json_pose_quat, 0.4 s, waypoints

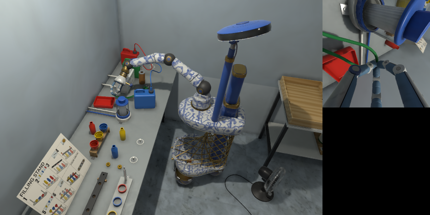R 732 133 158, 27 71 -65, 33 56 76, 4, tips 0 -7 148, 8 6 146, -10 7 148. Base. Camera 108 1546 1415, 13 -72 -68, -98 -20 3
{"arm": {"position": [0.732, 0.133, 0.158], "rotation": [0.051, 0.213, 0.882, 0.417], "gripper": 0.004, "thumb": [0.000, -0.007, 0.148], "index": [0.008, 0.006, 0.146], "middle": [-0.010, 0.007, 0.148]}, "base": [0.000, 0.000, 0.000]}

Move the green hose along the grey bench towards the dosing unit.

{"arm": {"position": [0.743, 0.158, 0.099], "rotation": [0.052, 0.266, 0.898, 0.347], "gripper": 0.000, "thumb": [0.000, 0.006, 0.140], "index": [-0.006, -0.003, 0.137], "middle": [0.006, -0.004, 0.137]}}
